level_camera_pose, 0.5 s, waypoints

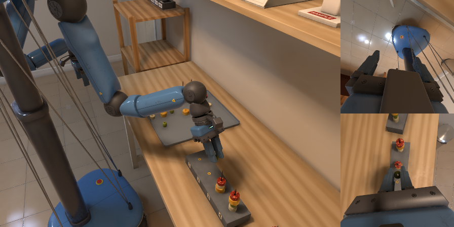R 126 630 598, 30 87 -40, -80 0 -60, 20. L -506 684 1246, 0 100 0, 60 0 -80, 94. Base. Camera 816, -2 60 80, 100 4 0
R532658399530587460420500440020 L373671562500600500560500420094 B500500500

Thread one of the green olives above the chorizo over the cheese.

R537661393530587461420501440018 L373671561
